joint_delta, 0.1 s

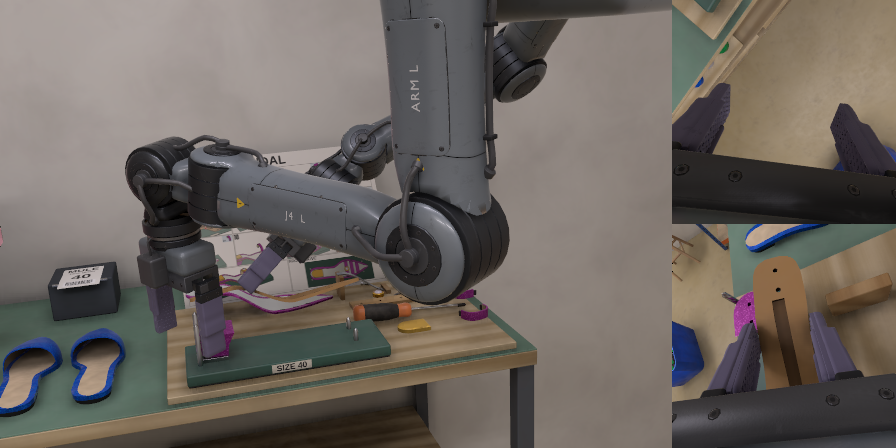R joints 41 29 -79 78 -20 -7 -112, 520 6 123, 35 68 -65, 71 -65 -29, 47. L joints -7 -1 -1 109 13 -100 71, 396 239 152, 4 -6 -100, -99 13 -5, 94. Torso joints 664. Base. Camera -291 793 504, 60 -76 -25, -79 -61 -7

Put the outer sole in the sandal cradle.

R455523467557656439375498 L500501500500500500500500 B500500500
